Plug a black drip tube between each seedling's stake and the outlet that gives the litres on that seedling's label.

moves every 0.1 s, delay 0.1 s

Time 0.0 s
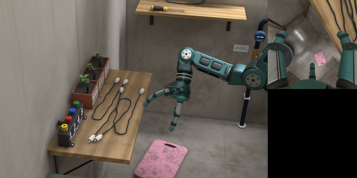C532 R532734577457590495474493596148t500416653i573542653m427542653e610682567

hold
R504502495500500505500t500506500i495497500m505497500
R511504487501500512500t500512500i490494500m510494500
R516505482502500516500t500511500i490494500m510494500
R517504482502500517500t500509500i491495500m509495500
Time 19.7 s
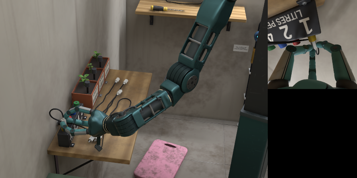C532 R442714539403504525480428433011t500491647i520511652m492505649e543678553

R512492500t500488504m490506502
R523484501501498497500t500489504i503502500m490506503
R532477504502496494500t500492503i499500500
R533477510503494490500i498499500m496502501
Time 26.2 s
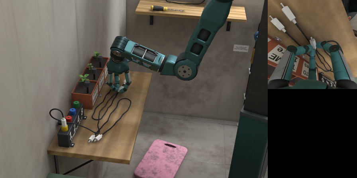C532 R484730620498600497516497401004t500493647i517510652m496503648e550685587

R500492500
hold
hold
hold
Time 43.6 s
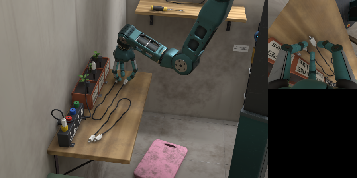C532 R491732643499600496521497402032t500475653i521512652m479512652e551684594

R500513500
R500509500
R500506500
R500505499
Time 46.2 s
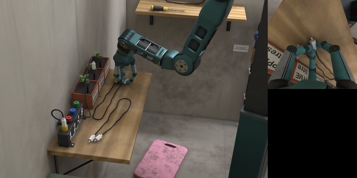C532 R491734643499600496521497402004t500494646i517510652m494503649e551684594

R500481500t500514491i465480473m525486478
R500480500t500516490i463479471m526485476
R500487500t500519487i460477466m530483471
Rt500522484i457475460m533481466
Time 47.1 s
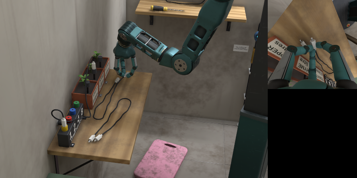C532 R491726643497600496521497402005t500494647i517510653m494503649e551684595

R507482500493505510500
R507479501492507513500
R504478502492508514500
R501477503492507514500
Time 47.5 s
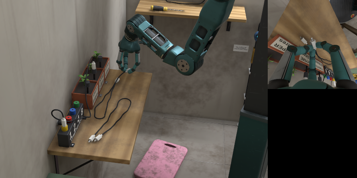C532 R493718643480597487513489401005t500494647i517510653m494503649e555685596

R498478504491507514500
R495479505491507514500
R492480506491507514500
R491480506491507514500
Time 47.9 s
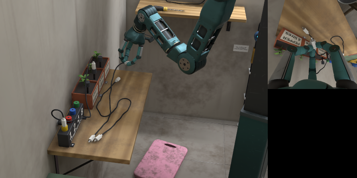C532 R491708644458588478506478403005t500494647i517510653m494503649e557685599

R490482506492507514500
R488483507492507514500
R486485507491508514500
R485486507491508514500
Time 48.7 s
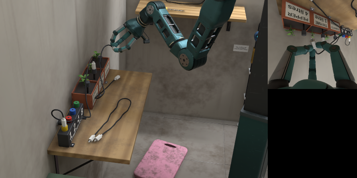C532 R478695650422555472499454411005t500494647i517510653m494503649e558684603

R485496506491508514500
R486499506492507514500
R487502505492507514500
R487504505492508514500
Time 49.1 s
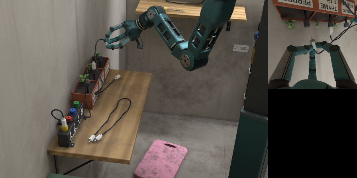C532 R471693653409534475501443418005t500494647i517510653m494503649e560685601

R489507504492508514500
R491509503492507514500
R493513502491507514500
R495515501492507514500
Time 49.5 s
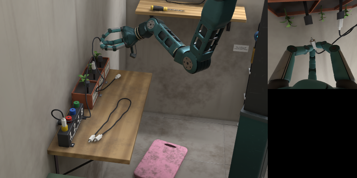C532 R466695655402511483506433426005t500494647i517510653m494503649e562686598

R497513500494506511500
R499510500496504506500
R500505500498502503500
hold
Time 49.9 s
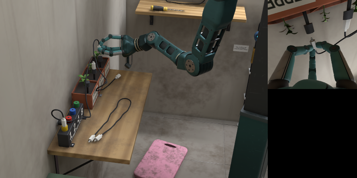C532 R465700655401496490510428431005t500494647i517510653m494503649e563687596

hold
hold
hold
R501502500
R501505500500501499500
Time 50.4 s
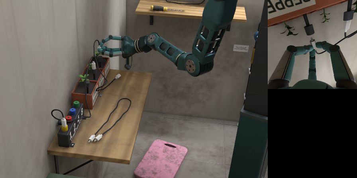C532 R465700655401496490510428431005t500494647i517510653m494503649e563687596

R501506500
R500504500
R500504500
R500505500
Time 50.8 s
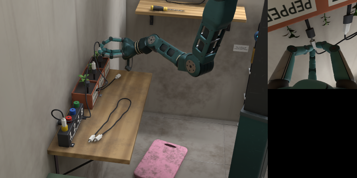C532 R465703655400497491509428431005t500494647i517510653m494503649e564687595

R500507500
R500507500
R500510500t500517488i461478468m529483473
R499513501t500520485i458476462m532482468
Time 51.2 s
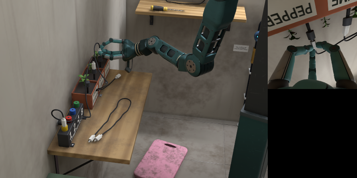C532 R466704655401495491509428431005t500494647i517510653m494504649e563687596

R499515501t500523482i456474457m535480463
R500517500
R500520500
R499522500
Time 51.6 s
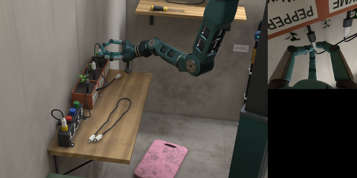C532 R466705655401493491511428431005t500495646i517510653m494504649e563686596

R499522500
hold
hold
R499517500
R499510500
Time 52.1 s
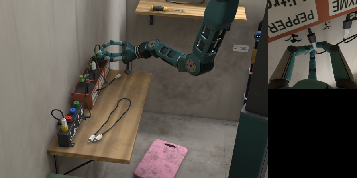C532 R466706655401493491511429431005t500495646i517510653m494504649e563686596

R499502500
R499501501
hold
hold
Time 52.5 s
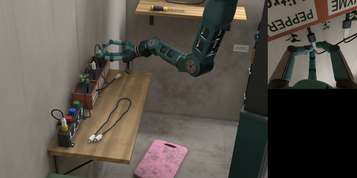C532 R466706655400496491509428431004t500495646i517510652m494503649e563687596

hold
R499500501
R499498501
R499497501
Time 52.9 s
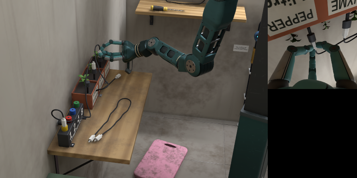C532 R466705655400497491509428431004t500494647i517510652m494503649e563687595

R499496501500500500500m534481464
hold
hold
R500496501
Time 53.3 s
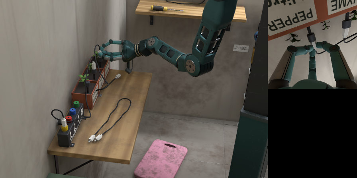C532 R465705655400498491508428431004t500494647i517510652m494503649e563687595

hold
hold
hold
hold
hold
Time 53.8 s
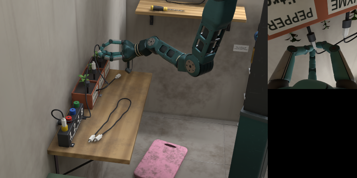C532 R465705655400497491508428431004t500495646i517510652m494503649e563687595

hold
R500498501
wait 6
R500496500
R500494500
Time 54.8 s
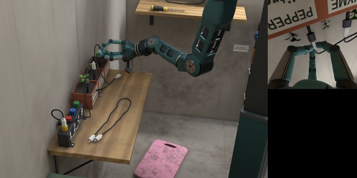C532 R465705655400497491508428431004t500495646i517510652m494503649e563687595

R500490500
R500486500
R500487500
hold
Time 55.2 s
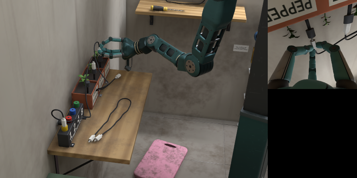C532 R465700656400496491509428431004t500494647i517510652m495503649e563687595

R501503499
hold
hold
hold
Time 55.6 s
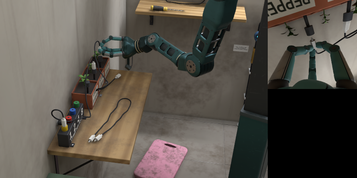C532 R465701655400497491509428431004t500494647i517510652m495503649e564687595

hold
hold
hold
R500502501
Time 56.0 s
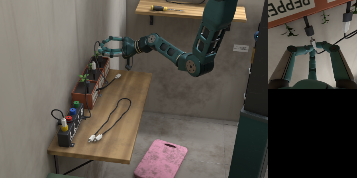C532 R466701655400497491509428431004t500494647i517510652m495503649e564687595

R500503501501499500500
R500502500
R500502500
R500503500
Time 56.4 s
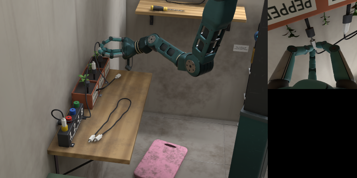C532 R466702655401497490509429431004t500494647i517510652m495503649e563687596

R500505500
R500507500
R500508500
R500510500m534481463
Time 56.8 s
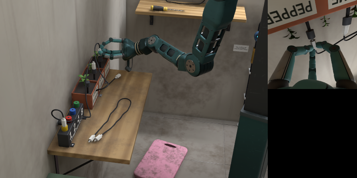C532 R466703655401496490510429431004t500495646i517510652m495503649e563686596

R500513500
R500516500
R499518500500500498500
R499520500
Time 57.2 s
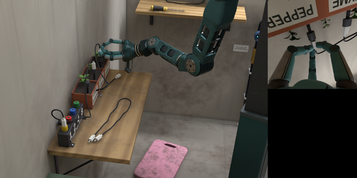C532 R466704655401494490511429431004t500495646i517510652m494503649e563686596

R499522500
hold
R499518500
hold
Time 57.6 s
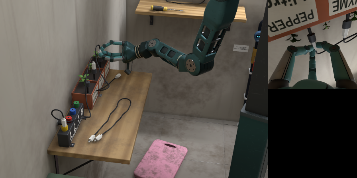C532 R466706655401493491511429431004t500495646i517510652m494503649e563686597

R499517500
R499510500
R499502500
R499501500
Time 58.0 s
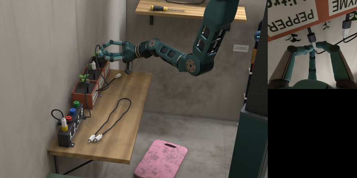C532 R466705655401495490510429431004t500495646i517510652m494503649e563687596

hold
hold
hold
hold
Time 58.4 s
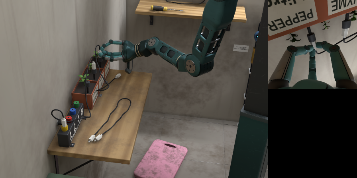C532 R466705655401496490509429431004t500494647i517510652m495503649e563687596

hold
R499500501
R499498501
R499497501
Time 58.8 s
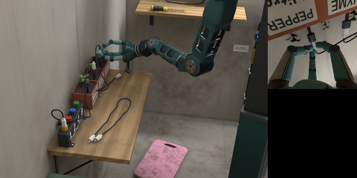C532 R466705655401497490509428431004t500494647i517510652m495503649e563687596

R499496501
hold
hold
hold
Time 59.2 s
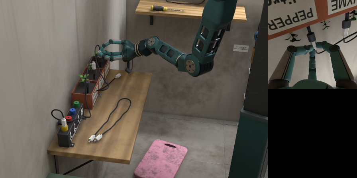C532 R465705655401497490509428431004t500494647i517510652m495503649e563687596

hold
hold
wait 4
R500499501
hold
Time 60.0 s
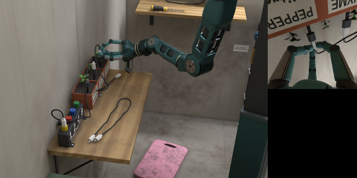C532 R465705655401497490509429431004t500495646i517510652m495503649e563687596

hold
R500496500
R500494500
R499490500
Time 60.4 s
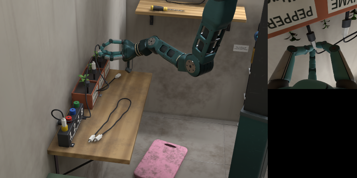C532 R465704655401498490509428431004t500494647i517510652m495503649e564687595

R500486500
R500487500
R502501498
Rt500521484i457475461m532482467
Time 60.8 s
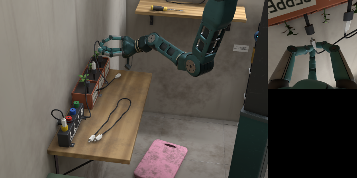C532 R466700655401496490509429430004t500494647i517510652m495503649e563687595

Rt500516489i462478470m527484475
Rt500514491i465480473m524486478
hold
hold
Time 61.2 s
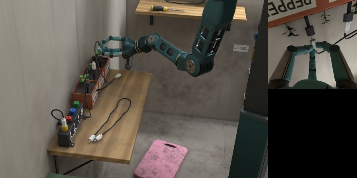C532 R465701655401497490509429431004t500494647i517510653m494503649e564687595

hold
R500500500
hold
hold
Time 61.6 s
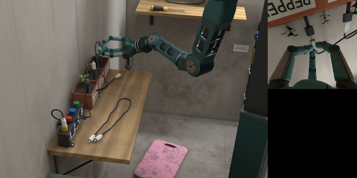C532 R465701655401497490509429431004t500494647i517510653m494503649e564687595

hold
hold
R500501500499500499500
R500502501498500498500
R500503501
